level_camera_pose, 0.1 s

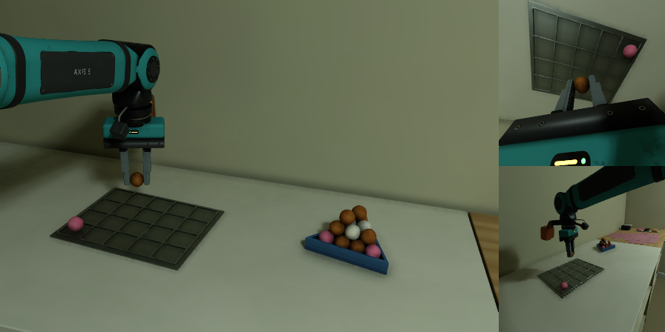R -202 446 880, 0 100 0, -99 0 -14, 27. Camera 558, 2 42 91, 100 -5 0
R449611470500600500401500486027

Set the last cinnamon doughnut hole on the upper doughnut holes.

R468609467500600500402500479027
